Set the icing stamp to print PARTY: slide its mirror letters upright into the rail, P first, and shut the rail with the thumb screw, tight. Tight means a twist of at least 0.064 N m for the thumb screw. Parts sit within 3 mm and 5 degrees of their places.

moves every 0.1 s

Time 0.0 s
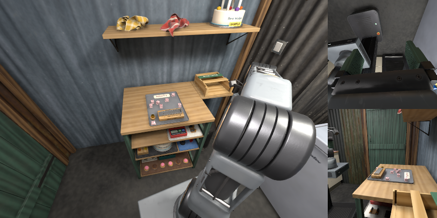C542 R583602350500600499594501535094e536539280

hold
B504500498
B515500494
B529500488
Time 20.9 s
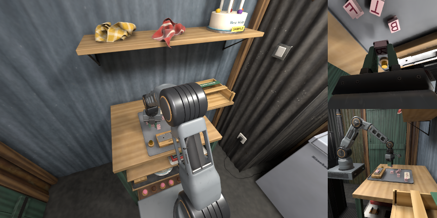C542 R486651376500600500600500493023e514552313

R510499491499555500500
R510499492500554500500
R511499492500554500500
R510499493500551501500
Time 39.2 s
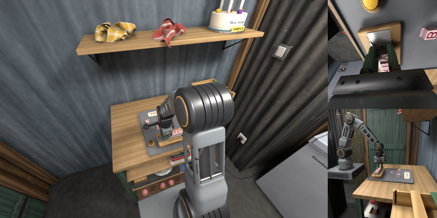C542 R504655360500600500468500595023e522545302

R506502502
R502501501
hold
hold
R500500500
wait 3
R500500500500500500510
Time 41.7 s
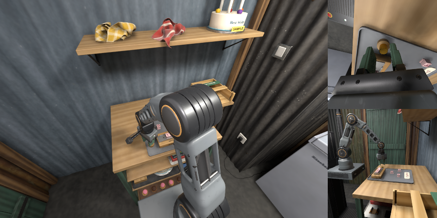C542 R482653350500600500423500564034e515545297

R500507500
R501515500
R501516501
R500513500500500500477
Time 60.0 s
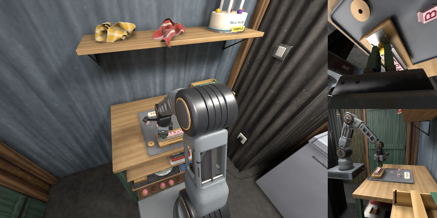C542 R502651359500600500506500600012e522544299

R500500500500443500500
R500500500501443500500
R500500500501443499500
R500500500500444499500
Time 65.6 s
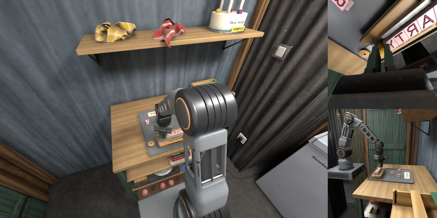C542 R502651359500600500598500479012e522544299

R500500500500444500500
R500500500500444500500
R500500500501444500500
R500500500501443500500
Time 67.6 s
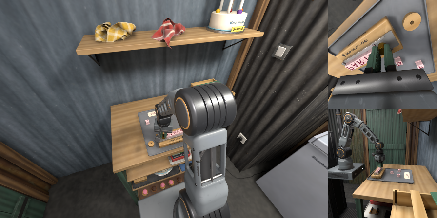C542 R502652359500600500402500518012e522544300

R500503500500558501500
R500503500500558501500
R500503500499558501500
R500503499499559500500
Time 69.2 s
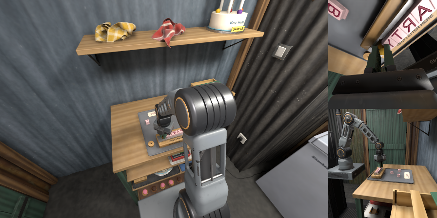C542 R502652359500600500587500451012e522544300

R500503500500558500500
R500503500500558500500
R500503500500558501500
R499503500500558501500
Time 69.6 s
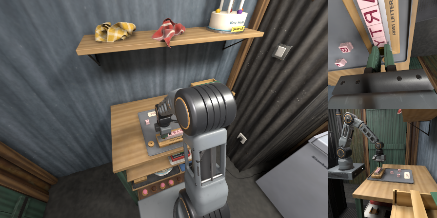C542 R502652359500600500519500402012e522544300

R499503500500558500500
R499503500500558500500
R500503500500557501500
R500503500500552501500
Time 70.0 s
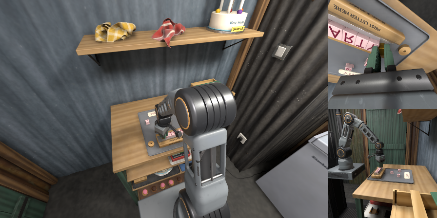C542 R502652359500600500438500421012e522544300

R500503500500543500500
R500503500500526500500
hold
hold
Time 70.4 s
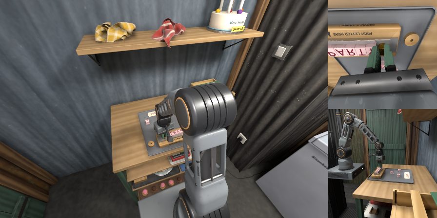C542 R502652359500600500412500452012e522544300

hold
R500499500500493500516
R499496499500484500500
R498496498500470500500
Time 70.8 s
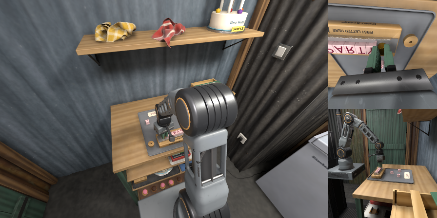C542 R502651358500600500418500442012e522544299

R498498498500457500500
R498500498500450499500
R498500497501448499500
R498500497500446500500
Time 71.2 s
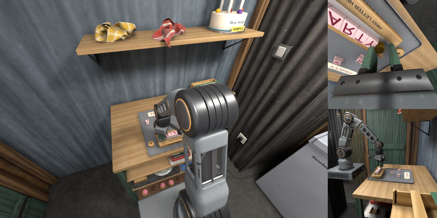C542 R501651357500600500477500403028e522544298

R498500497500446500500
R497500498500447500500
R497500497500448500500
R498501498500457500500
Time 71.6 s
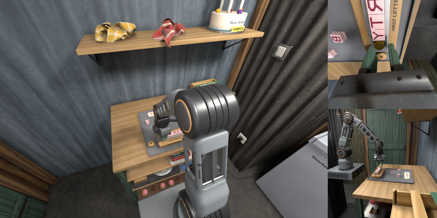C542 R500651356500600500554500416028e522544297

R499503498500468500500
R500508499500482500500
R500512500500495500487
R500508500
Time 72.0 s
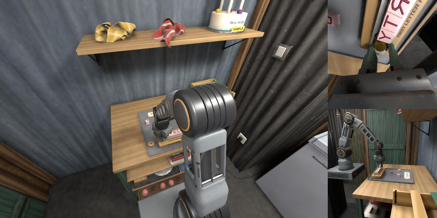C542 R500654356500600500577500436028e521544299

R500502500
hold
hold
hold
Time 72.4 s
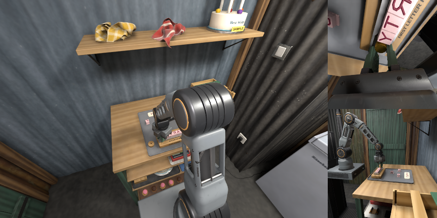C542 R500655356500600500577500436021e521544299

R500500500500502500500
R499500502500512500500
R498500503500524500500
R498500503500529500500
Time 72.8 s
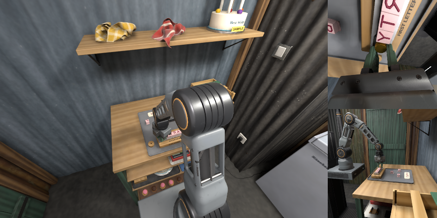C542 R499655356500600500563500423021e521545300

R498500504500529500500
R499500504500529500500
R499500504500528500500
R500500502500517500500
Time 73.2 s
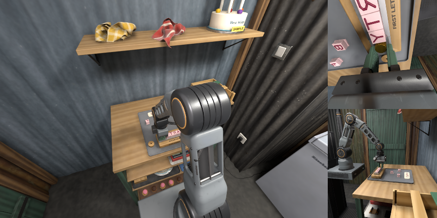C542 R498655358500600500524500403021e520545301

hold
R500500500500501500500
hold
hold
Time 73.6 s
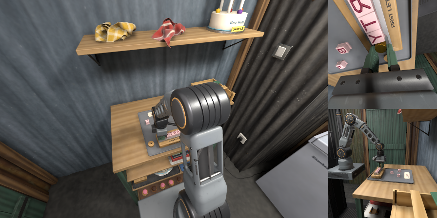C542 R498655358500600500519500402021e520545301

R500500502500511500500
R500500503500522500500
R501500503500526501500
R501500503500524501500
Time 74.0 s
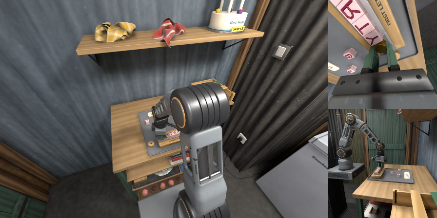C542 R498655359500600500498500400021e520545302

R501500502500515500500
hold
hold
R501500500500500500510
R501500500500500500506
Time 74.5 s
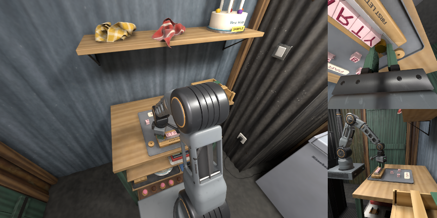C542 R498655360500600500479500402021e520546302

hold
hold
R500500499500496500500
R499500497500480499500
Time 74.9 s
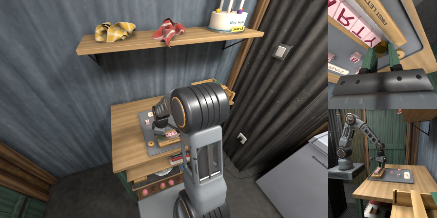C542 R499655359500600500482500402027e520546302

R499500495500462499500
R501500494500454500500
R502500494500453500500
R503500495500453500500
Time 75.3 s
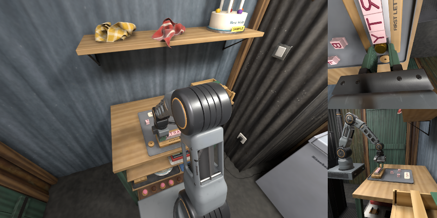C542 R499655357500600500544500410027e520545300

R503500495500456500488
R503500497500472500500
hold
hold
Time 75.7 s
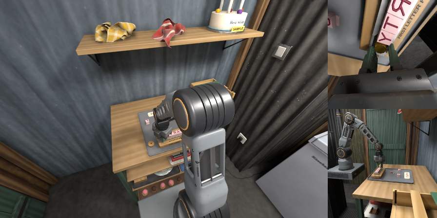C542 R500655356500600500577500436027e521544300

hold
hold
R500500500500502500500
R499500501500511500500
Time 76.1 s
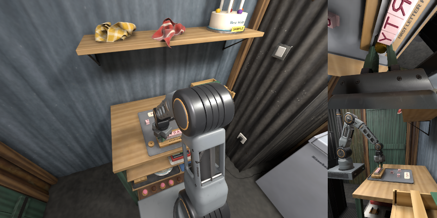C542 R500655356500600500576500435021e521544300

R498500502500521500500
R498500503500525500500
R498500503500525500500
R498500503500525500500
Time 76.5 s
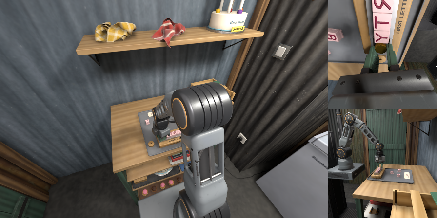C542 R499655357500600500550500413021e521545300

R498500503500524500500
R499500502500515500500
hold
hold
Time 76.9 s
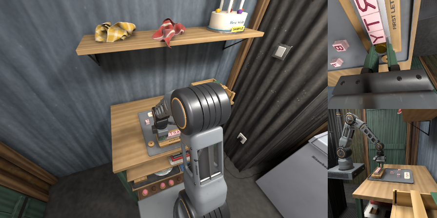C542 R499655358500600500528500404021e520545301

R499500501500509500500
R499500502500518500500
R499500503500521501500
R500500503500522501500
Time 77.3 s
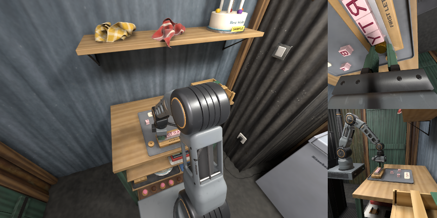C542 R498655358500600500507500400021e520545301

R500500503500522500500
R500500503500520500500
R500500502500512500500
hold
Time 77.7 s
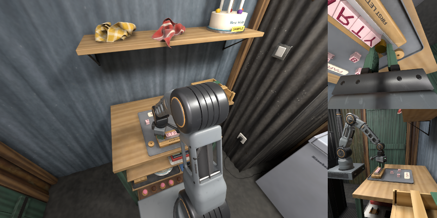C542 R499655360500600500480500402021e520546302

hold
R500500500500500500510
R500500500500500500506
hold
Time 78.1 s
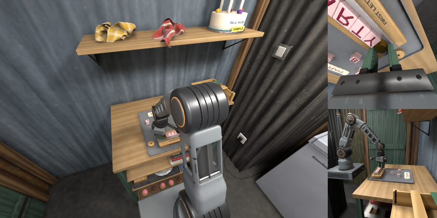C542 R499655360500600500480500402029e520546302

hold
R500500499500497500500
R500500497500480500500
R500500495500462500500
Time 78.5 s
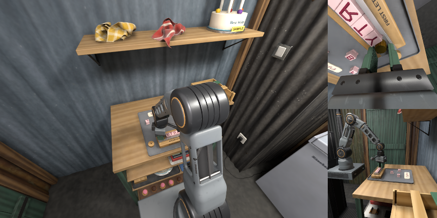C542 R498655359500600500501500400027e520546302

R500500494500454500500
R501500494500453500500
R503500495500453500500
R504500495500456500488
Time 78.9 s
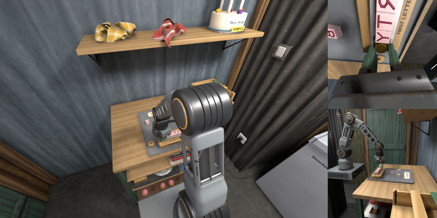C542 R499655356500600500566500425027e521545300

R503500497500473500500
R501500499500491500500
hold
hold
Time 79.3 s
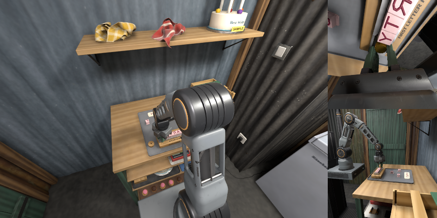C542 R500655356500600500577500436021e521545300

hold
R500500500500502500500
R499500501500512500500
R498500502500521500500
R498500502500515500500
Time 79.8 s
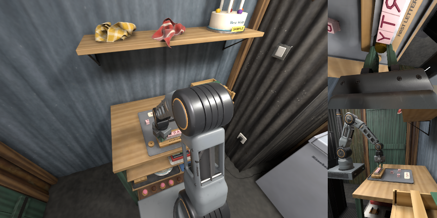C542 R499655356500600500565500424021e521545300

R499500501500506500500
hold
hold
R500500500500500500510
R500500500500500500508
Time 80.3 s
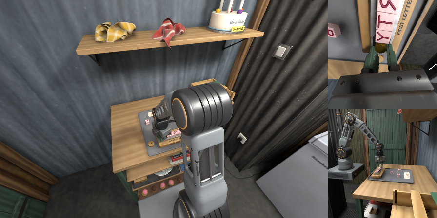C542 R499655356500600500562500421020e521545300

hold
hold
hold
hold
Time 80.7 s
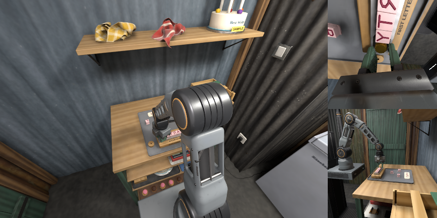C542 R499655356500600500561500421028e521545300

R500498500
R500490500
R500480499500500500532
R502469496
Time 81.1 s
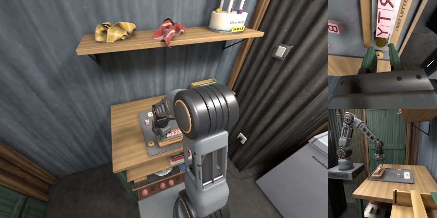C542 R499650356500600500561500421028e522544297

R503462493
R504459490
R504460488
R504468490
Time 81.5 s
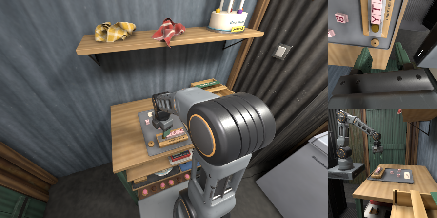C542 R501631352500600500561500421057e527540284

R503478494
R501490498
R500497499
hold
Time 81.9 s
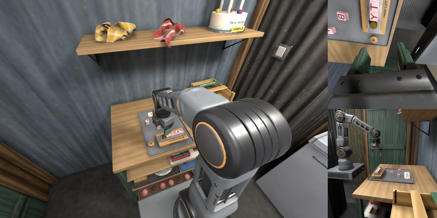C542 R501627350500600500561500421060e529539279

hold
hold
hold
hold
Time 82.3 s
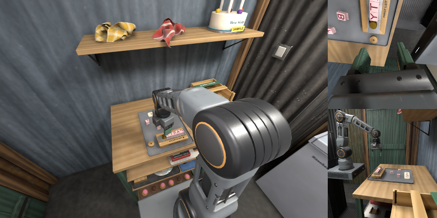C542 R501627350500600500561500421060e529539279

hold
hold
hold
hold
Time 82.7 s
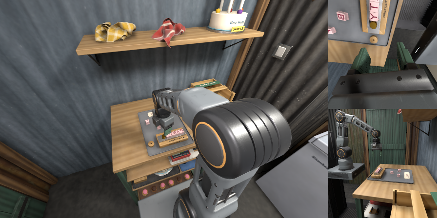C542 R501627350500600500561500421060e529539279

done
